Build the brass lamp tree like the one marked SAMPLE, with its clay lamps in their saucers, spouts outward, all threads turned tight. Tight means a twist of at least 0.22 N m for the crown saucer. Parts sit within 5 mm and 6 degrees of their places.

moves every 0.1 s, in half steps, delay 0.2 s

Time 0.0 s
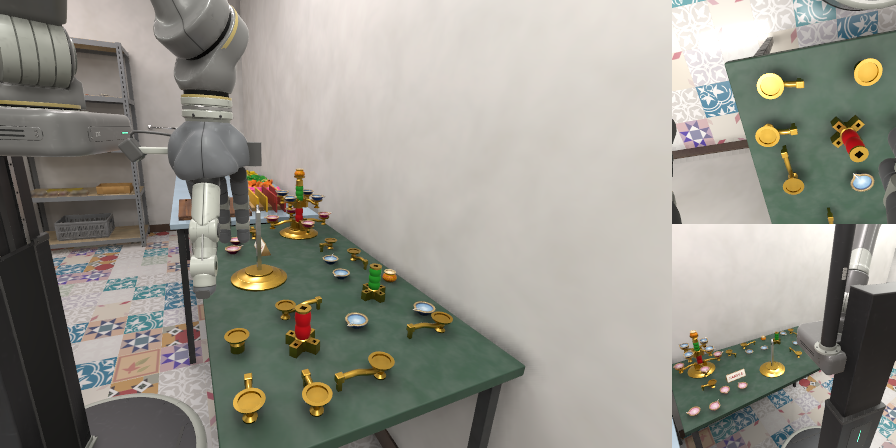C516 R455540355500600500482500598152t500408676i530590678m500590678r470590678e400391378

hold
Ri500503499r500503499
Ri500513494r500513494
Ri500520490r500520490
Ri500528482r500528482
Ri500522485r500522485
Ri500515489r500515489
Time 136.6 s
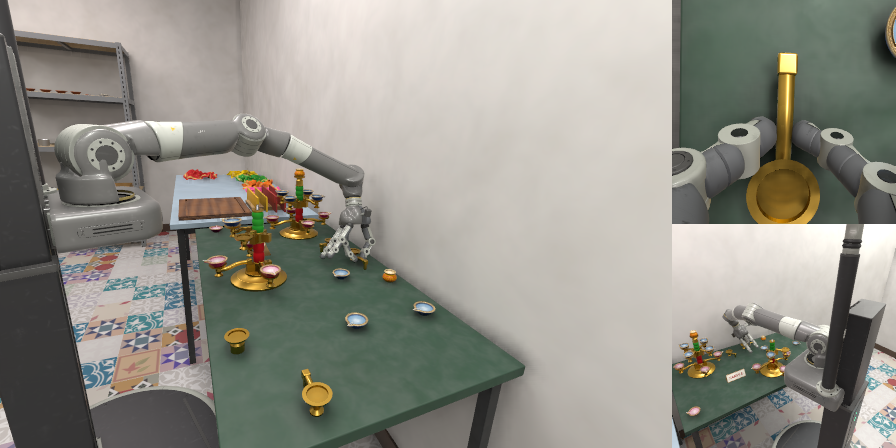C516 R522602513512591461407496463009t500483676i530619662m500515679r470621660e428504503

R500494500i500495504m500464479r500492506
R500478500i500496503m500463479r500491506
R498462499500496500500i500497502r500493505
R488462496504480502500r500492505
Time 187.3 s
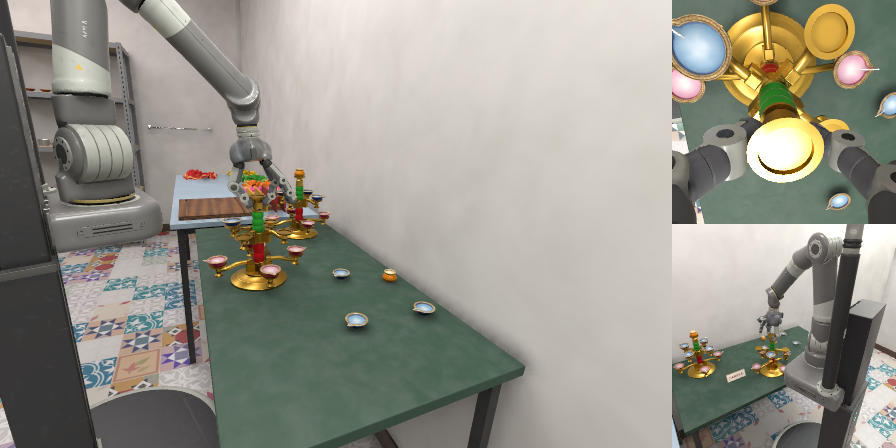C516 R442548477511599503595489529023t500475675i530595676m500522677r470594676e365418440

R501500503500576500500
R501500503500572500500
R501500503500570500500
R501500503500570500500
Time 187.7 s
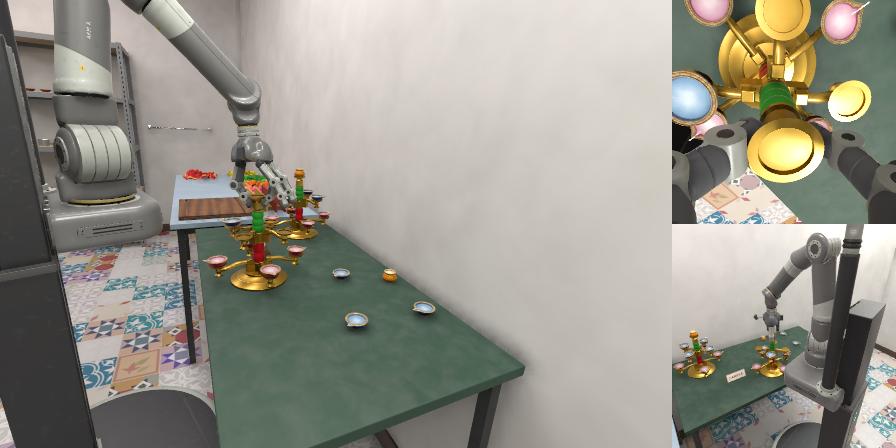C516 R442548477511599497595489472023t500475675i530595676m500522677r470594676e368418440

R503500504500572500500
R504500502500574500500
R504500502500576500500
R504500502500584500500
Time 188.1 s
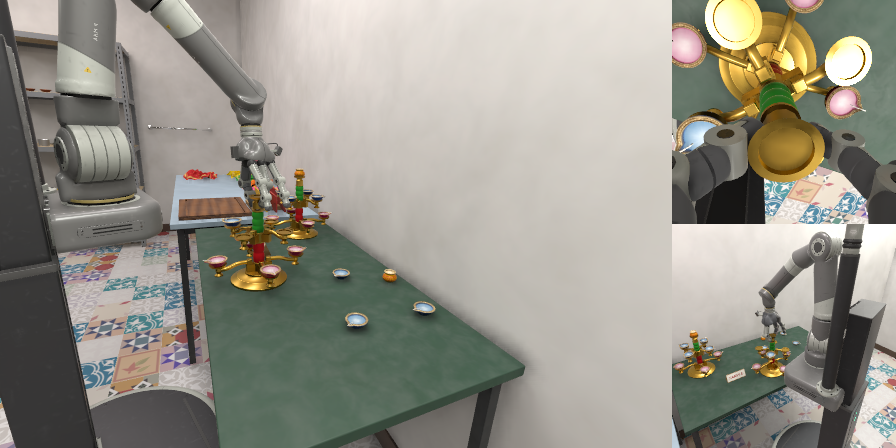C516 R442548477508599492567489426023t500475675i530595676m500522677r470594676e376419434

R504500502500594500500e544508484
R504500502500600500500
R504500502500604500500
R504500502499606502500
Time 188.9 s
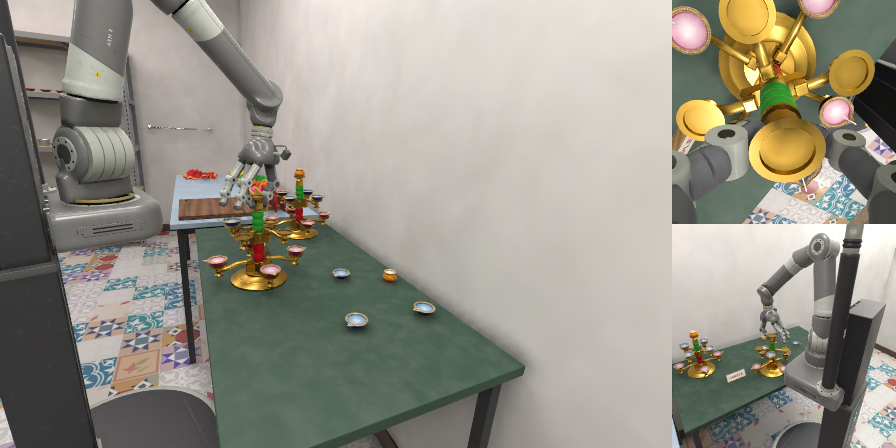C516 R443548477492599491437488423023t500475675i530595676m500522677r470594676e388421431

R502500501500510500500e505502494
R500500500500510500500
R503500499500510500500
R502500501500508500500
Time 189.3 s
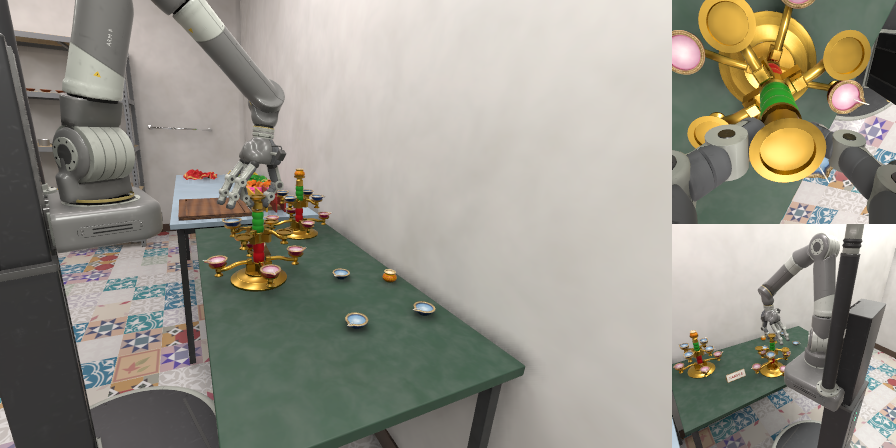C516 R443548477491599493425489435023t500476675i530595676m500523677r470594676e388421431

R500500500500508500500
R502500501500510500500
R502500501500510500500
R500500500500510500500
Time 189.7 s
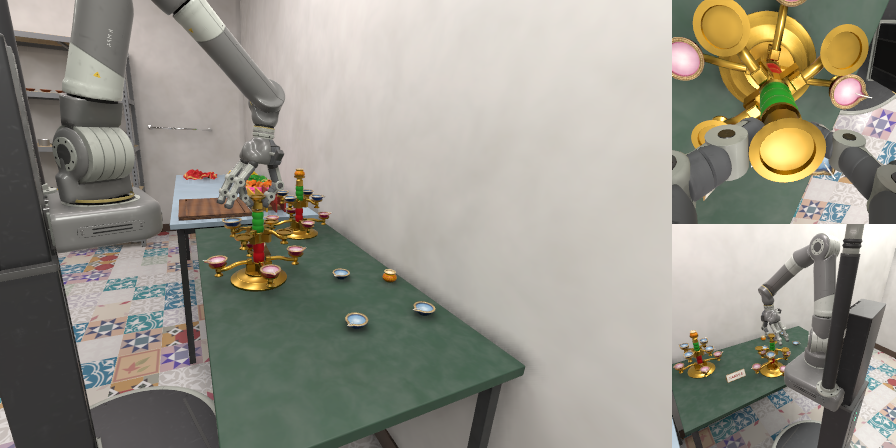C516 R443548477491599493421489440023t500476675i530595676m500522677r470594676e388421430

R500500500500510500500
R502500501500510500500
R500500500500510500500
R500502500500510500500e495500511
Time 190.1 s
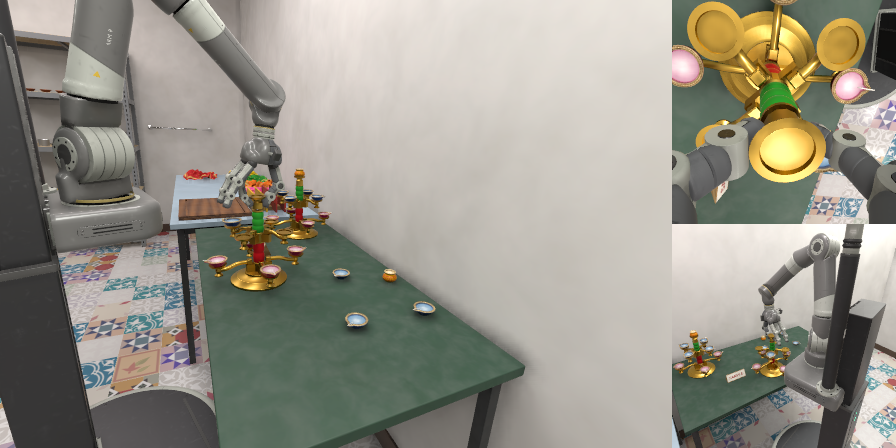C516 R443548477490599494416488446023t500476675i530595676m500522677r470594676e388421430

R500502500500510500500e488498519
R500500500500510500500e487498521
R501500498500510500500e488498519
R500502500500510500500e490498520
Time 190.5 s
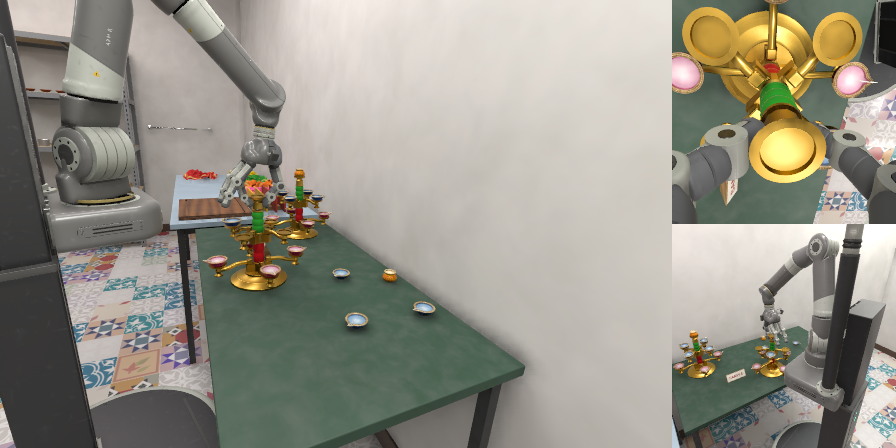C516 R443548477490599495412488453023t500476675i530595676m500522677r470594676e387420433

R500502500500510500500e490498520
R500500500500510500500e488500519
R500500500498510499500e489500517
R500502500498508499500
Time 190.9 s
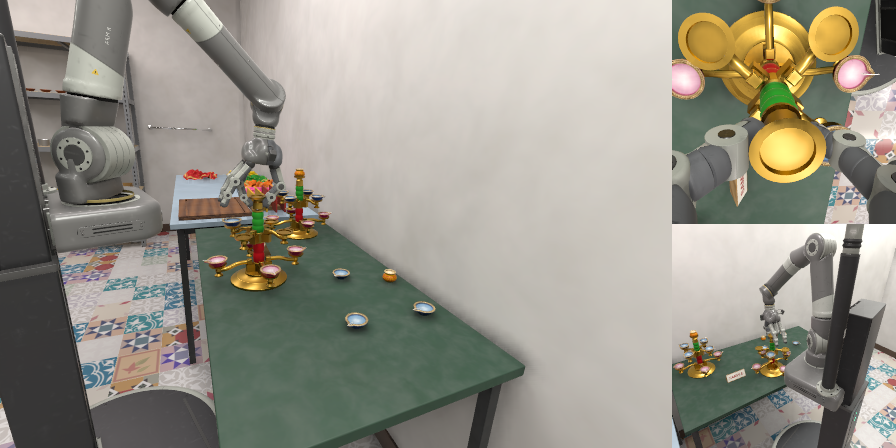C516 R443548477489599496409488460023t500476675i530595676m500522677r470594676e384420437

R500500500500508500500e493500514
R500500500500508500500e491500518
R500500500500508500500e490500520
R500500500500508500500e491502518
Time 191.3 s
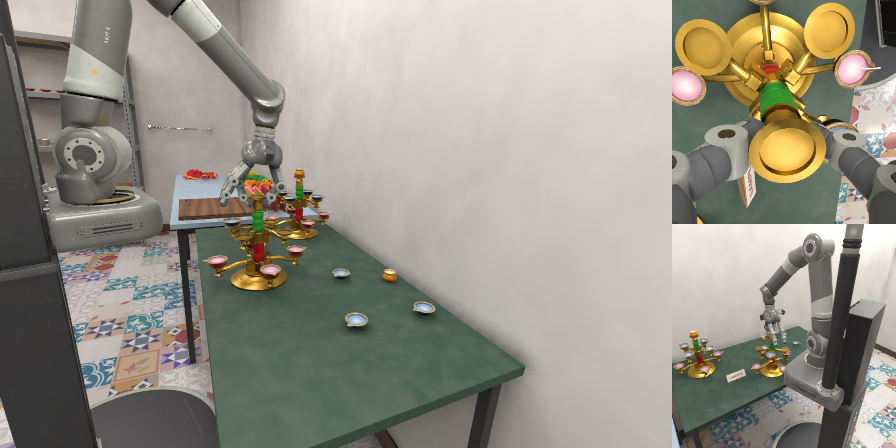C516 R443548477489599496407488466023t500476675i530595676m500522677r470594676e382420439

R500500500500508500500e491502518
R500500500500508500500e492502516
R500502500500508500500e493502514
R500500500500508500500e492502516
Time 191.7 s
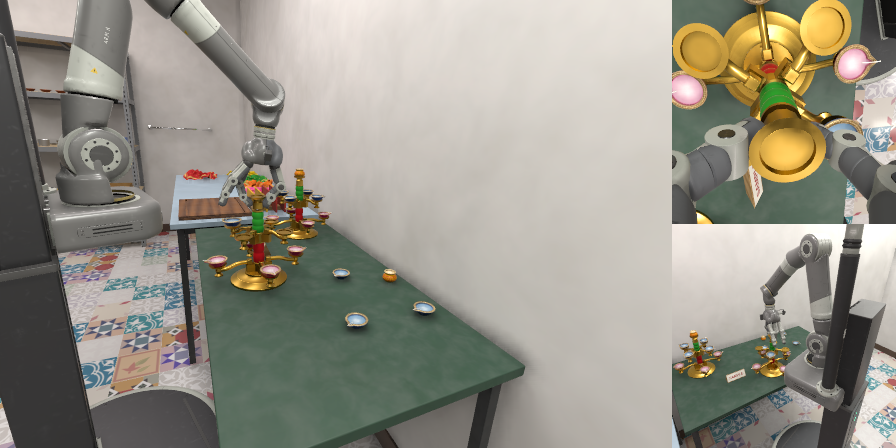C516 R443548477489599497405488471023t500476675i530595676m500522677r470594676e380420443

R500500500500508500500t500507498i500499500m500484494e492500516
R500502500500508500500e494500517
R500500500500508500500e492502516
R500500500498508499500e492502516
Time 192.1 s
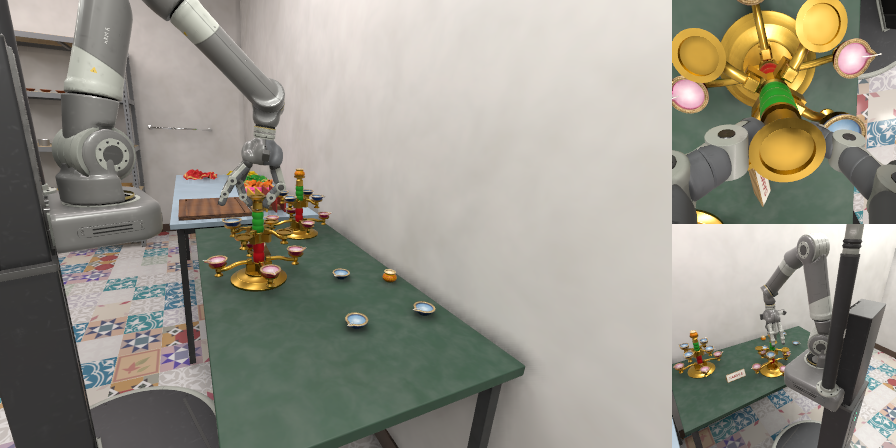C516 R443548477489599498403488477023t500476675i530595676m500522677r470594676e378420446

R502500501498506499500e494502512
Re496502507
hold
hold
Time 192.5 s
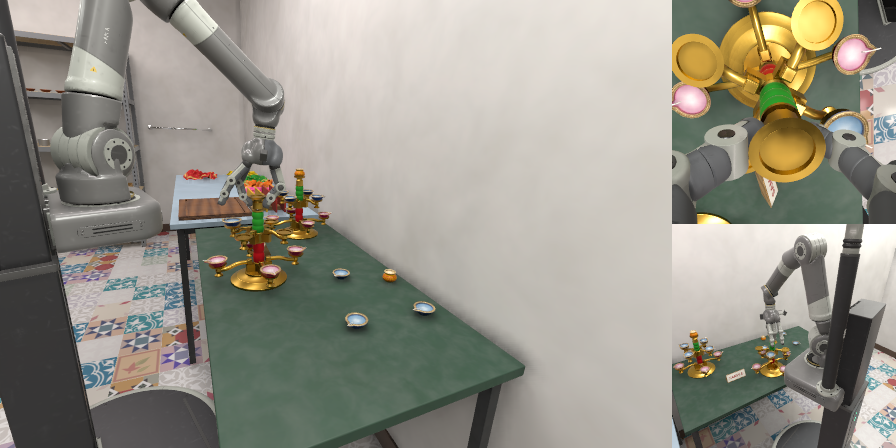C516 R443548477489599498402489483023t500475675i530594676m500522677r470594676e377420449

Rt500506499m500488496
R500500500500496500500t500502500m500496499
R500500500500476500500t500499500m500501500
R500502500500454500500t500498500m500502500
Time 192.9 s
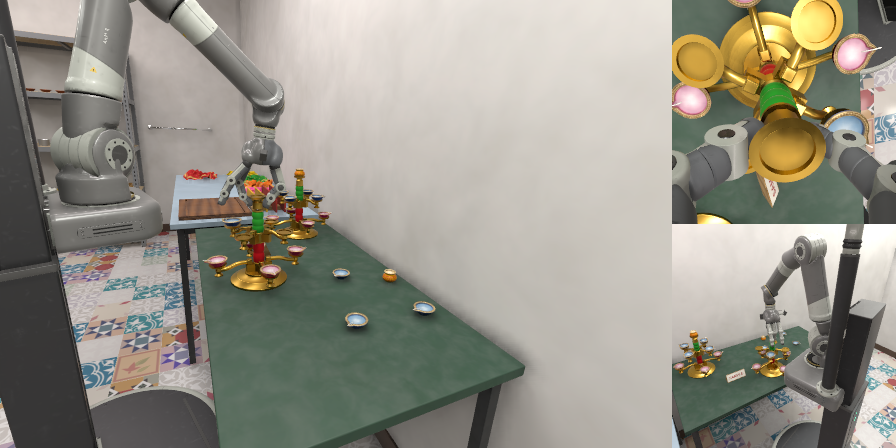C516 R443548477489599498402489482024t500475675i530594676m500523677r470594676e377421450

R500500500502426496500t500497500m500503500
R500498500505404494500t500497500
R498498499508394493500i500502499m500503500r500502499
R498500499507394495500
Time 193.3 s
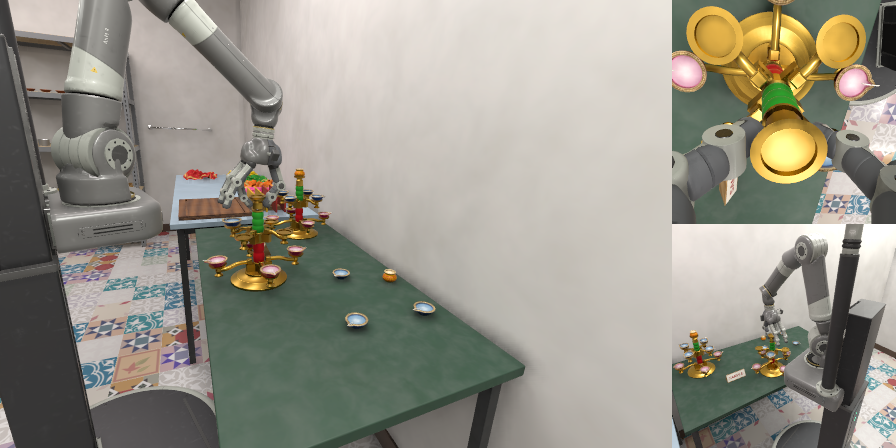C516 R443548477492600495419491442029t500473675i530594676m500526678r470594676e376420448

R498500499509400496500t500499500i500510495r500510495
R498498499510406498500t500498500i500519490r500516491
R500498500507406499500i500518490m500501500r500517490
R500500500502404501500i500515490r500515490
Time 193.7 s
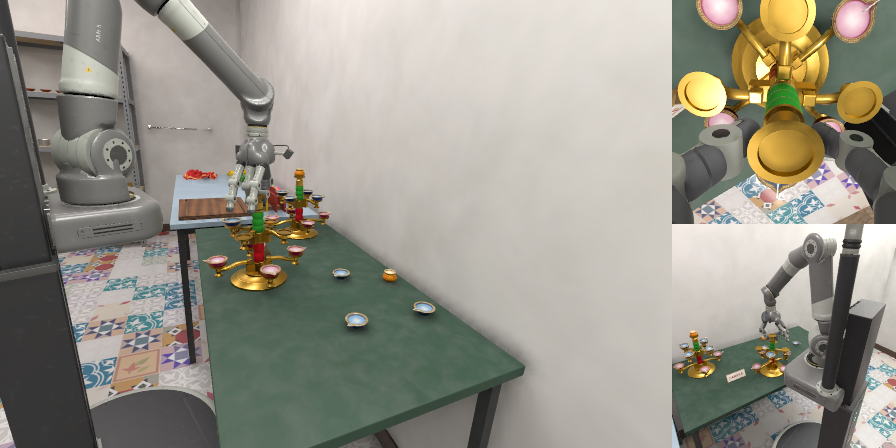C516 R443548477500600498484498401033t500471675i530600674m500528678r470600674e374419441

R499500502500402500500i500511492r500511492
R500500500500402500500i500508493r500509494
R499500497500404500500i500506495r500507495
R500500500500404500500i500504497r500505496
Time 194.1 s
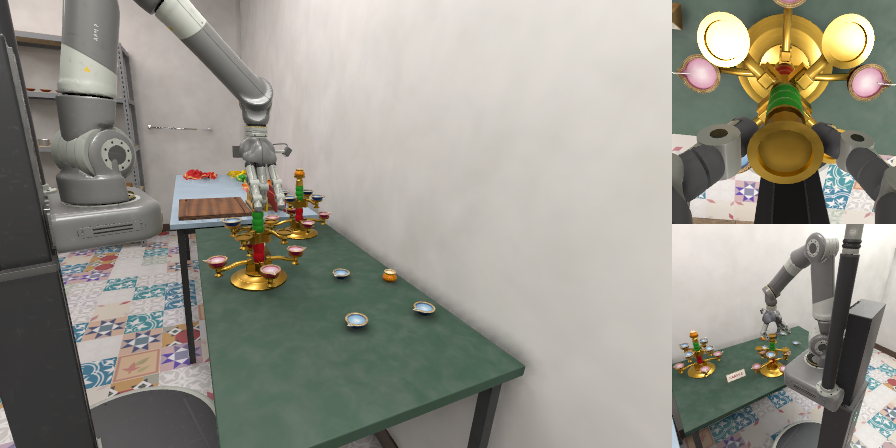C516 R443548477500600500554500416035t500470675i530619662m500529678r470617662e374419439

R500500500500404500500
R500500500500404500500r500503497
R500500500500402500500
R501500498500402500500t500499501
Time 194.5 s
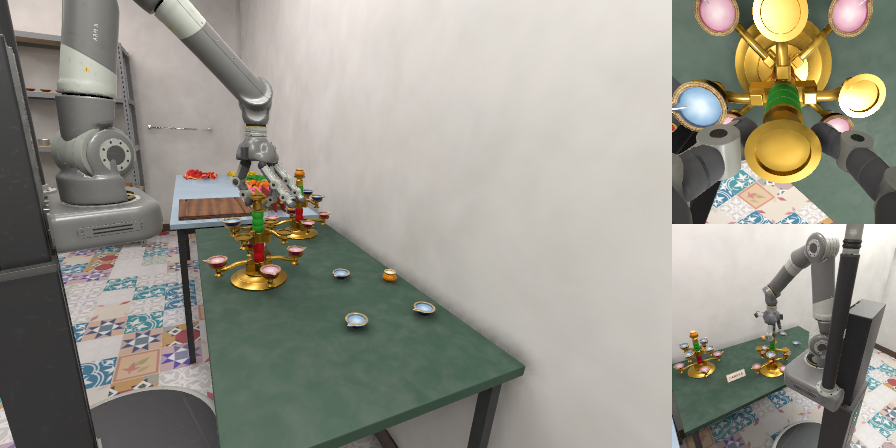C516 R443548477500600500597500475036t500469675i530624657m500529678r470621660e374419439

R501500498500404500500
R500500500500404500500r500504496
R500498500500404500500
R500500500500402500500
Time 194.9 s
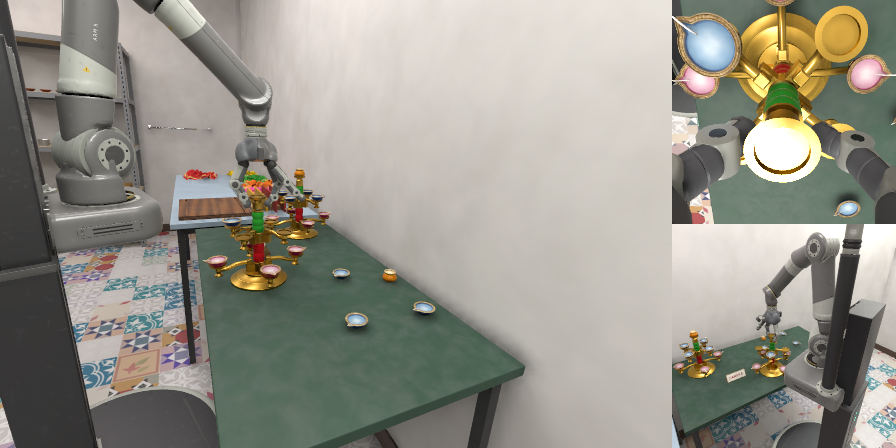C516 R443548477500600500588500547037t500468676i530624657m500529678r470622660e374419438

R500500500500402500500
R500500500499404502500i500500499r500505496
R500500500500404500500
R500500500500402500500i500501499r500503497
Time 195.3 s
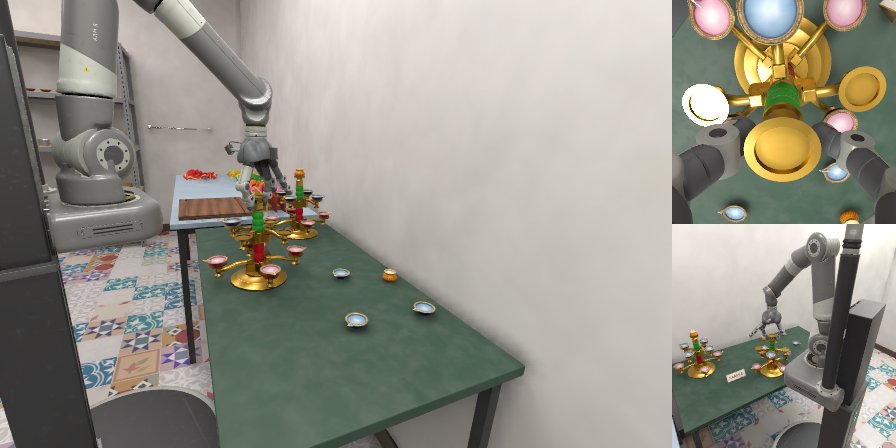C516 R442548477500600500533500594037t500468676i530624657m500529678r470622660e374419438

R500500500500402500500
R500500500500404500500
R500500500500404500500
R501500498500404500500
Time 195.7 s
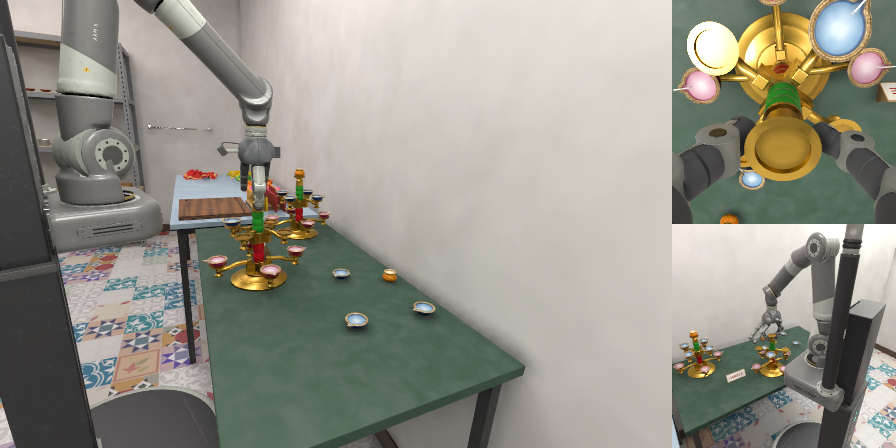C516 R443548477500600500460500592037t500468676i530625656m500529678r470625656e374419438

R500500500500416500500
R500500500500432500500
R500500500500458500500
R500500500500484500500
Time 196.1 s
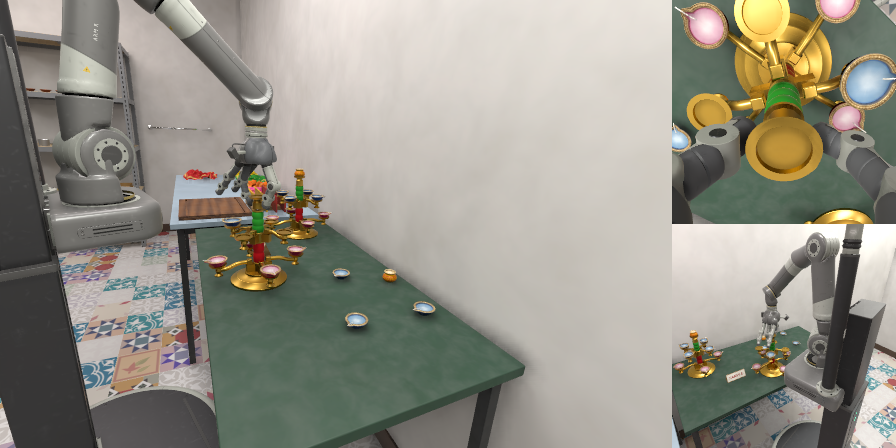C516 R442548477500600500412500547037t500468676i530625657m500529678r470625656e374419438

hold
hold
R500500500500502500500t500506500m500495500
R500500500500504500500
R500500500500512500500t500506500
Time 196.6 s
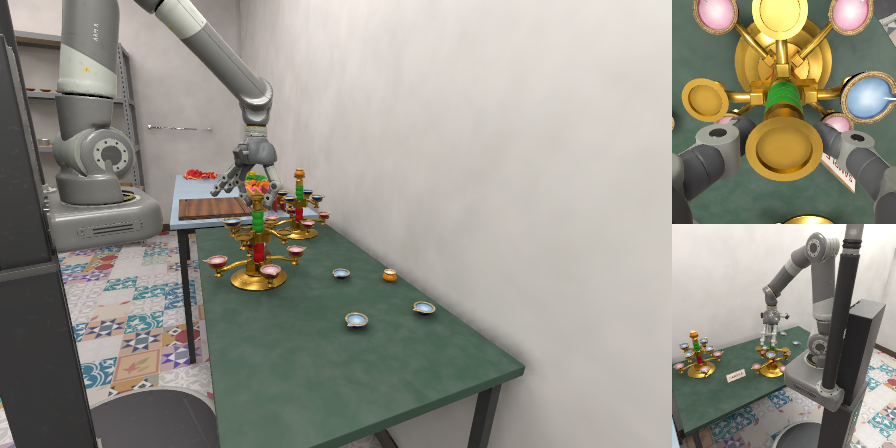C516 R442548477500600500406500535037t500468676i530625657m500529678r470625656e374419438

R500500500500524500500t500502499i500499501m500498499r500499501
R500500500500552500500t500506497i500495504m500492497r500495504
R500500500500578500500t500511496i500493506m500485495r500493506
R500498500500592500500t500512496i500493506m500483494r500493506
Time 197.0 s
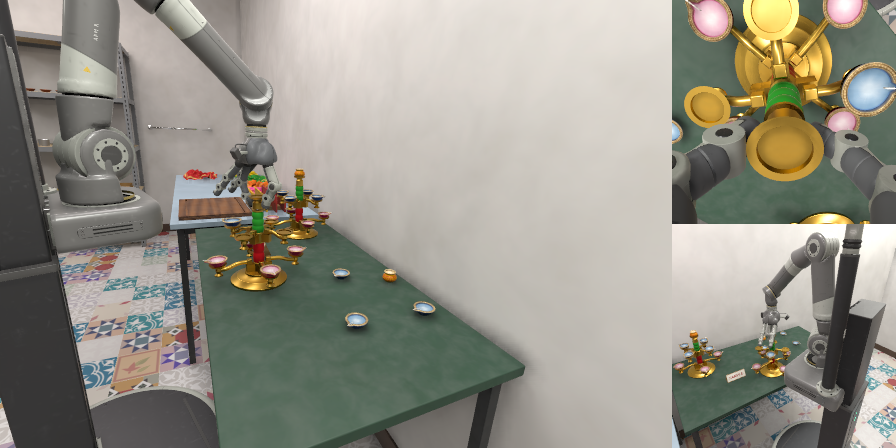C516 R443548477500600500413499549028t500473676i530625657m500524678r470625657e375419438

R500498500498594499500t500513496i500492506m500481493r500492506
R500498500498594499500i500492506r500492506
R500498500500596500500t500513496i500492506m500481493r500492506
R500498500501596498500i500492505m500482494r500492505
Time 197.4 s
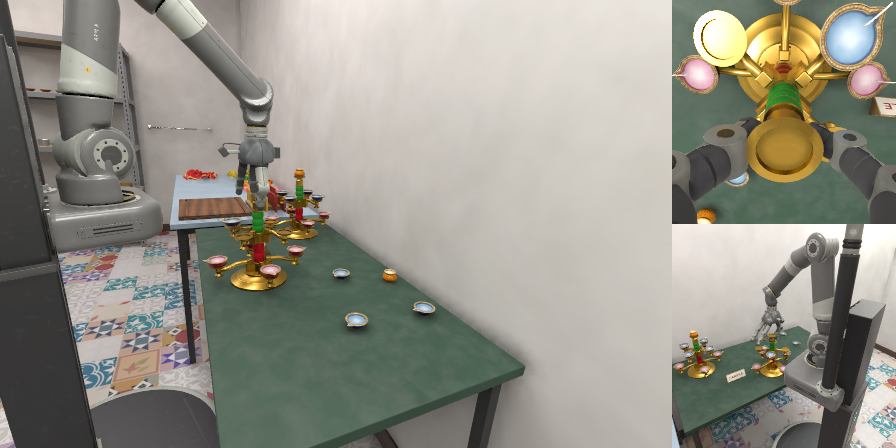C516 R443548477499600500464500593024t500475675i530616664m500522677r470616664e375419439

R500498500498594499500t500512496i500492505r500492505
R501496503498594499500i500492505m500483494r500492505
R501498503497594501500t500511497i500492505r500492505
R502498501497594501500t500511497i500493504m500485495r500492504
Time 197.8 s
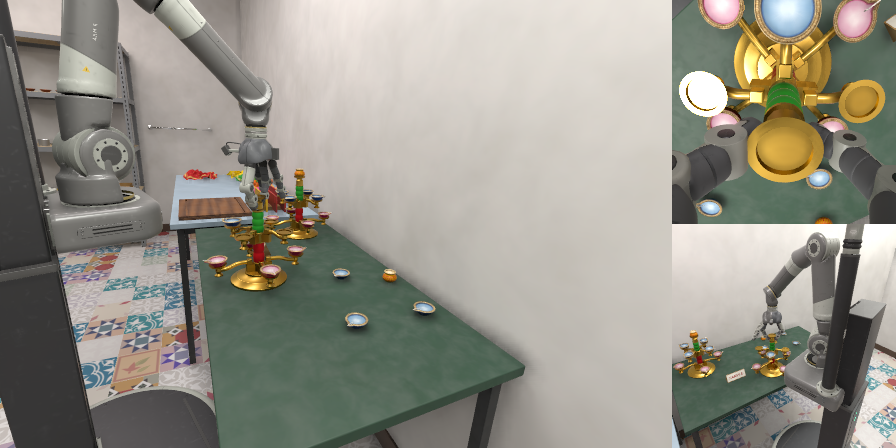C516 R443548477500600501535499594024t500475675i530606670m500522677r470606670e374419438

R502498501497594501500
R502498501500594500500t500511497
R502498501500594500500t500510497i500498501m500486496r500496501
R502498501499594502500m500487496
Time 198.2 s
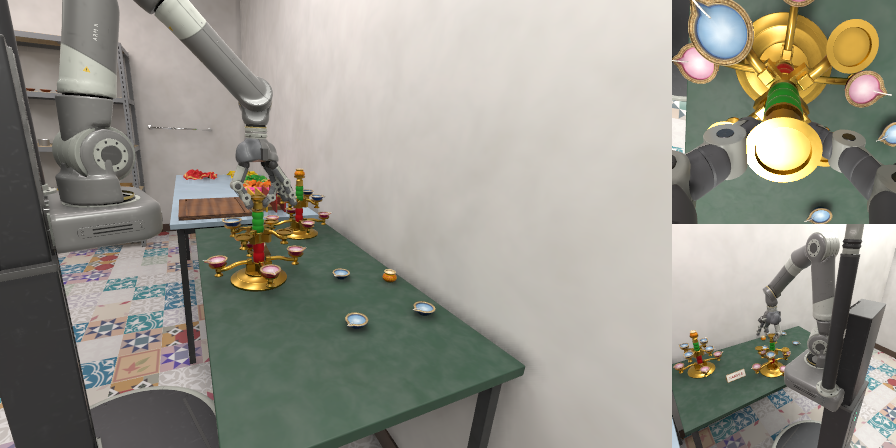C516 R443548477500600500588500547024t500474676i530599675m500522677r470598675e374419438

R501498503499594502500r500498501
R502498501499596502500i500499500m500488496
R502498501499596502500t500509497
R502498501500594500500i500499500m500489496
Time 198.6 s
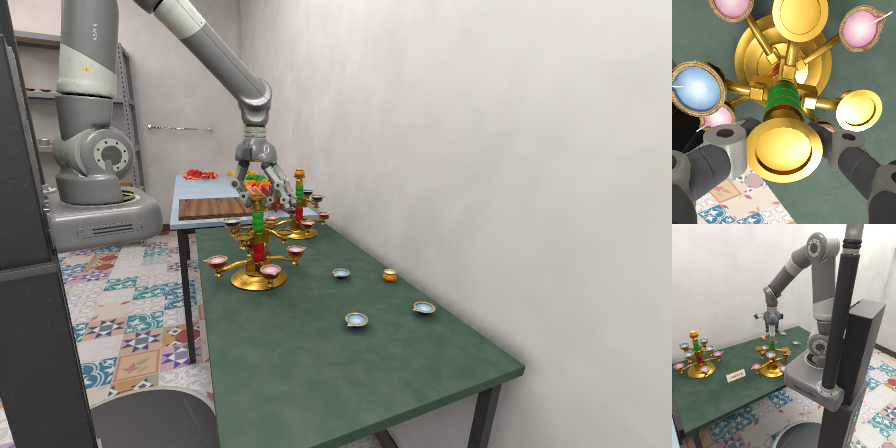C516 R442548477500600500597500477024t500474676i530598675m500522677r470595676e374419438

R502498501500594500500i500498501
R502498501502594501500
R502498501502594501500
R502498501500594500500i500499500m500488496
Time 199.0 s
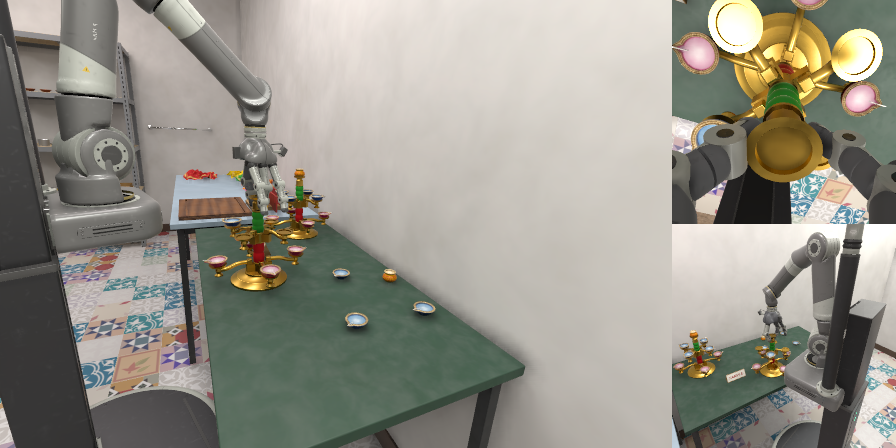C516 R442548477501600500558499418025t500474675i530596676m500522677r470595676e374419438

R502498501500594500500t500510497m500487495
R503498499502594501500e498500508
R503498499502594501500t500509497
R503498499502610501500m500486495
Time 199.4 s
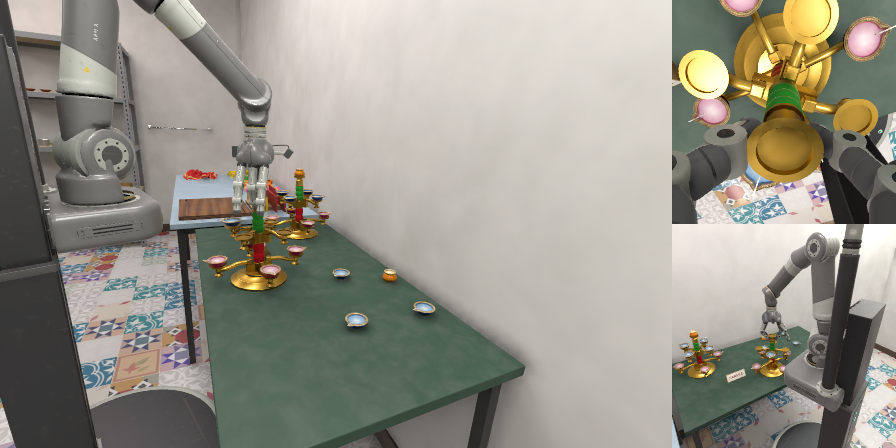C516 R442548477500600499492499400024t500475675i530594676m500522677r470595676e374419438

R503498499501608498500
R503498499501590498500t500510497m500485495
R503498499501572498500
R501498498502550501500
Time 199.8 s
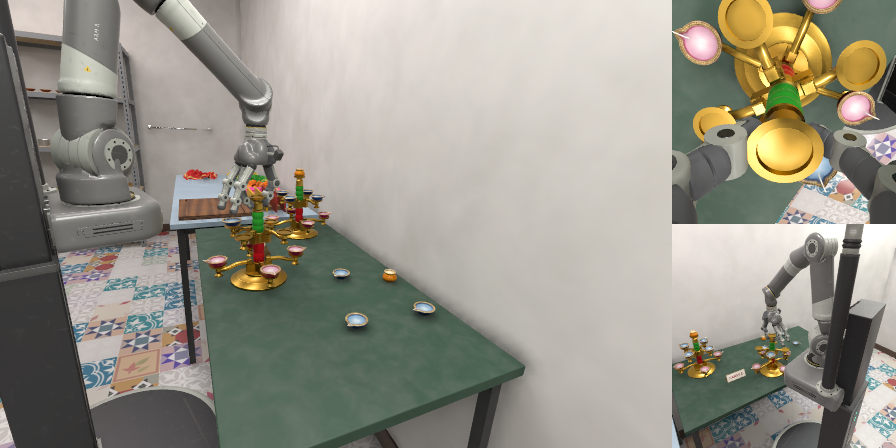C516 R442548477500600499427499432024t500475675i530595676m500523677r470595676e374419440

R501498498502524501500
R501498498501506498500
hold
hold
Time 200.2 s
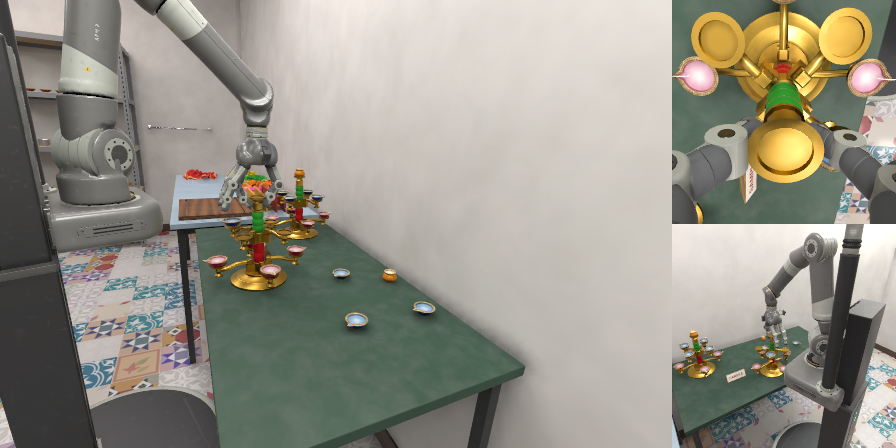C516 R442549477499600500409499458024t500475675i530595676m500523677r470595676e374419440

Rt500505499m500492498
R500498500501494498500t500501500m500499500
R501498498501476498500t500499500m500501500
R501498498500454500500t500498500m500502500
R500498500500430500500t500497500m500503500
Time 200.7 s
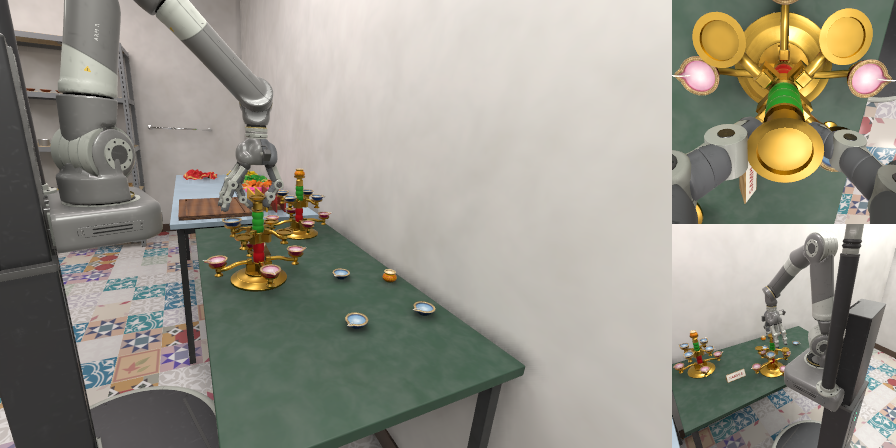C516 R442548477500600500410500456025t500474676i530595676m500523677r470595676e374419440

R499500502501412498500
R498500499501406498500t500498499
R498498499500404500500i500504498r500504498
R500498500500404500500t500499500i500511494m500501500r500511494
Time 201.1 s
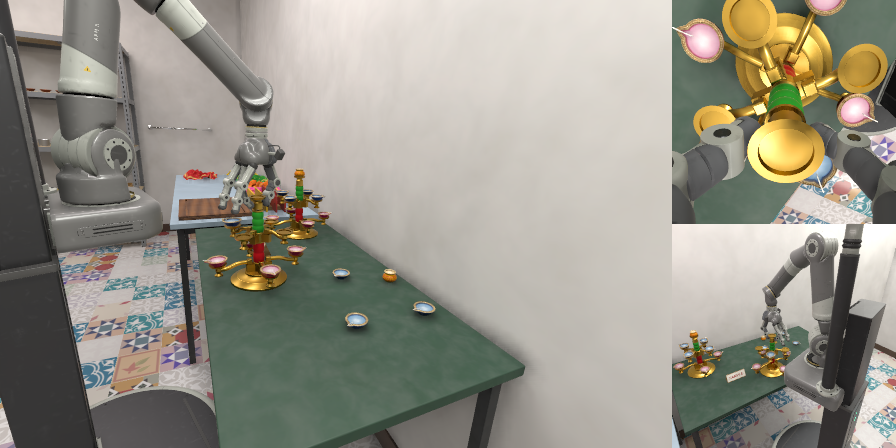C516 R443548477500600500442500418032t500471676i530595676m500527678r470595676e374419439

R500500500500404500500
R500500500500404500500i500508496
R500500500500404500500
R500498500500404500500
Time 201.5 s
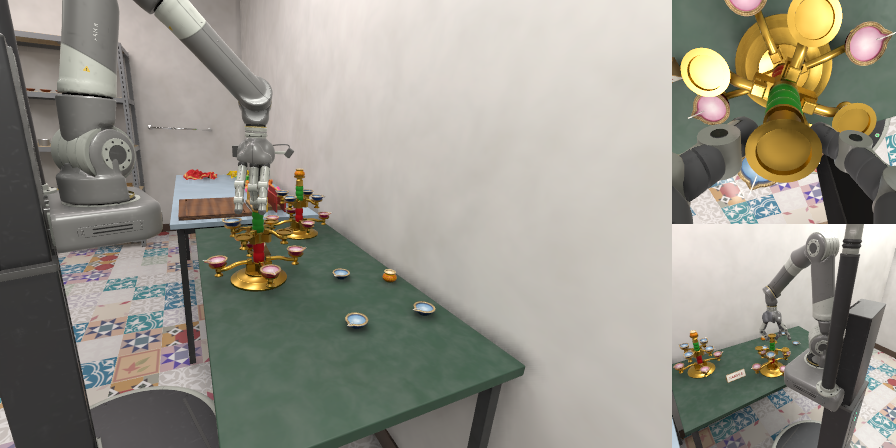C516 R443548477500600500512500401034t500470676i530602672m500527678r470603672e374419439

R500498500500404500500
R500500500500404500500
R500500500500404500500
R501500498499404502500
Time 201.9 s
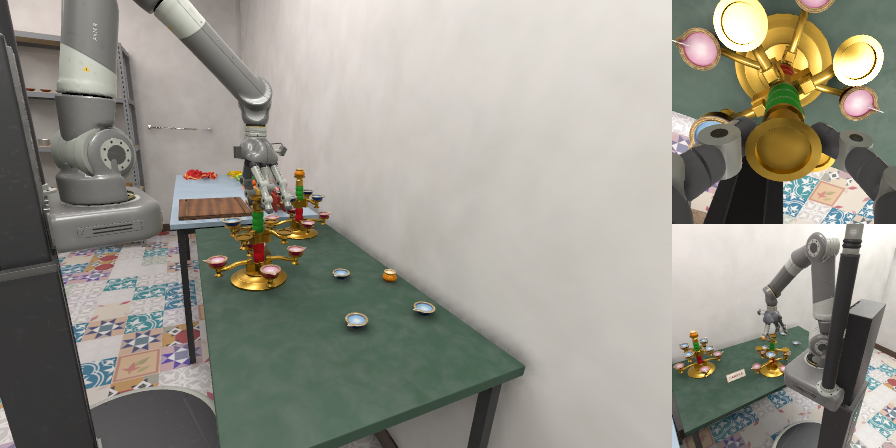C516 R443548477500600500576500434034t500470676i530606670m500528678r470605670e374419438

R500500500500406500500
R500500500500406500500
R501500498500404500500
R501500498500404500500
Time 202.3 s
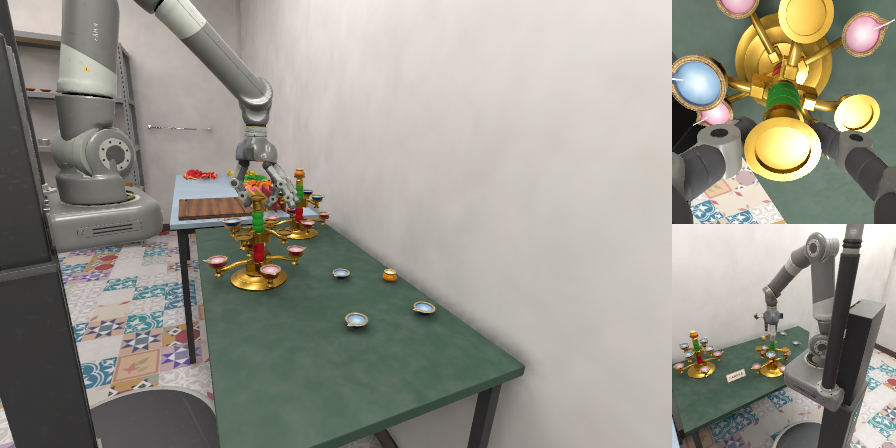C516 R443548477500600500600500502035t500470676i530606670m500528678r470605670e374419438

R500500500500404500500
R500498500500404500500
R500498500500404500500
R500500500500404500500i500505497r500506497
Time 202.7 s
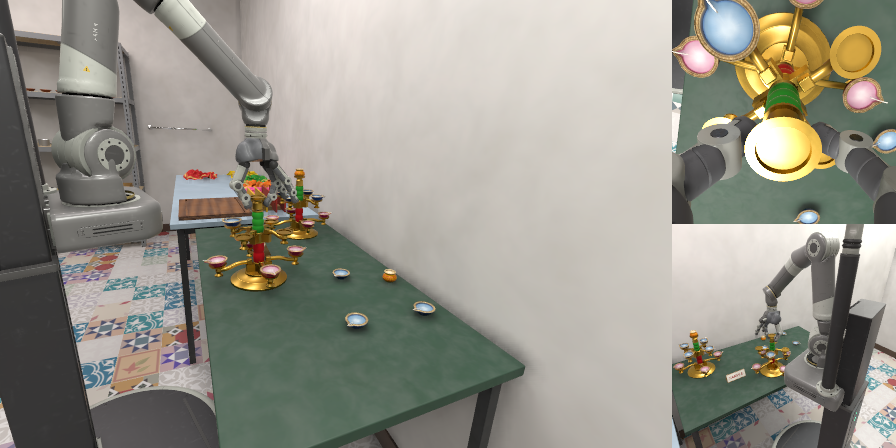C516 R442548477500600500573500568035t500470676i530606670m500528678r470605670e374419438

R500500500498404499500i500510493r500510494
R502500501498404499500t500499500i500509494r500509494
R502500501500406500500i500506496
R500500500500404500500i500507495m500501500r500507495
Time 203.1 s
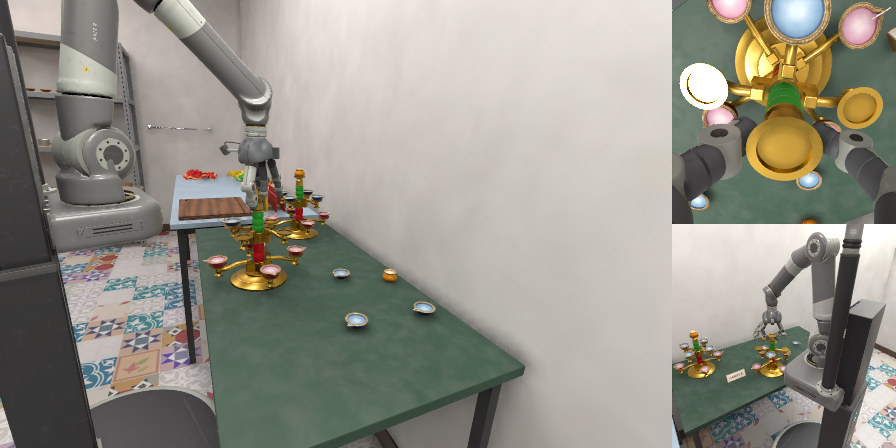C516 R442548477500600500508500600034t500470676i530610668m500528678r470611668e374419438

R500500500500404500500i500506495r500507495
R500500500500404500500i500505496
R500500500500404500500i500504497r500503497
R500500500500412500500i500503497r500503498
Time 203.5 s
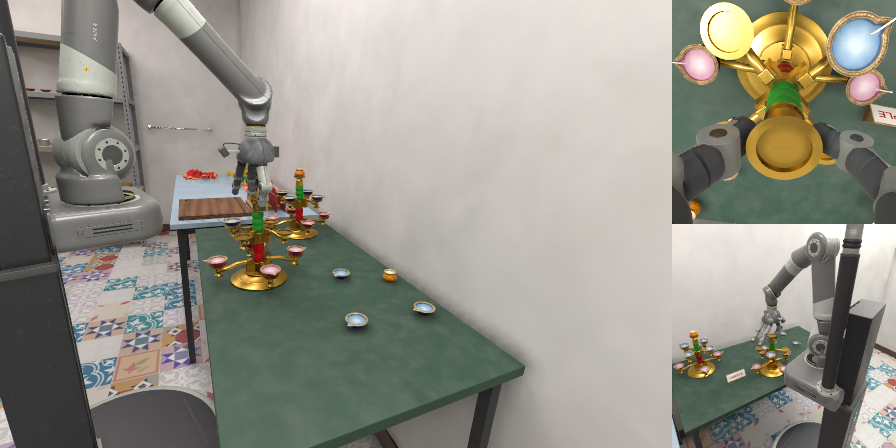C516 R443548477500600500439500579036t500469676i530619662m500528678r470620661e374419438

R500500500498428499500i500502498
R500500500498450499500r500502498
R500500500500476500500i500502499
Rr500501499
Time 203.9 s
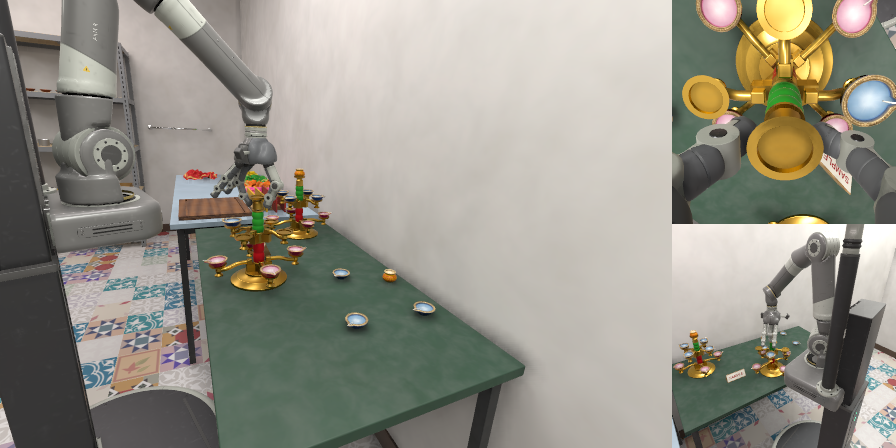C516 R443548477500600500403500526036t500469676i530623658m500529678r470623658e374419438

hold
hold
R500500500500502500500t500505500m500496500
R500500500500504500500
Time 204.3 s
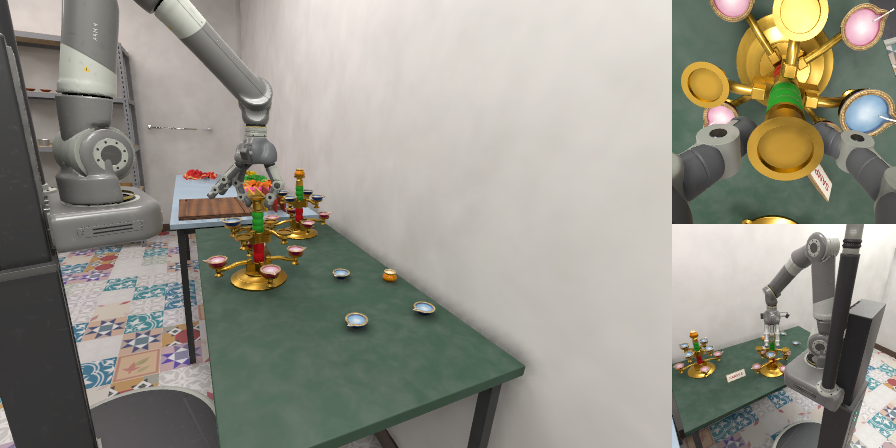C516 R443548477500600500401500515036t500469676i530625657m500529678r470624657e374419438

R500500500500512500500t500505500m500496500
R500500500500524500500t500501500m500499500
R500500500500552500500t500505498i500498501m500492497r500498502
R498500499500580500500t500511496i500495505m500483494r500494505
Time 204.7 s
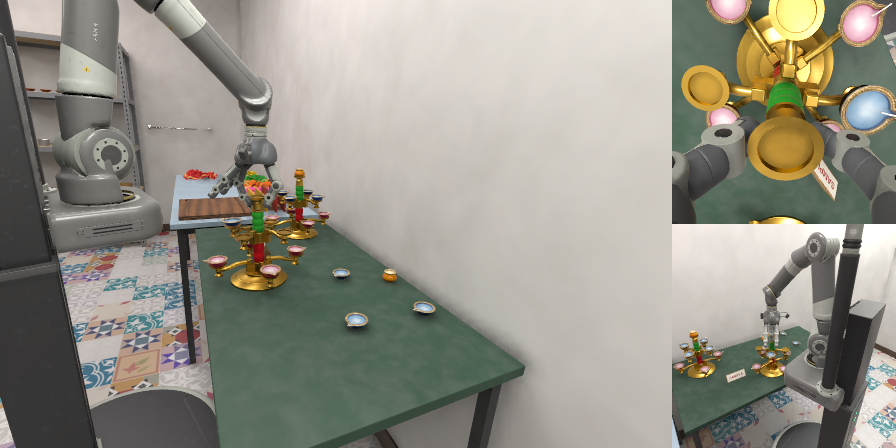C516 R443548477500600500402500522029t500473676i530625657m500525678r470624657e374419438

R498500499500592500500t500515494i500493506m500477491r500493506
R500498500500594500500t500515495i500492506r500492506
R500498500500596500500t500515495i500492506m500478492r500492506
R500498500500596500500i500492506r500492506
